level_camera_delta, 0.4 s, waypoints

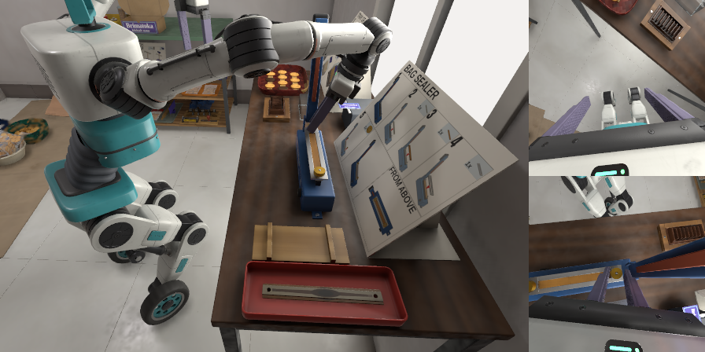R 143 403 683, -37 92 12, 32 0 95, 33. L -223 294 978, 0 100 0, 67 0 -74, 128. Base. Camera 504, 1 66 75, 100 -1 0

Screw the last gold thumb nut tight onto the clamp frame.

R500501499500494499501 L500500500500500500500 B500500500
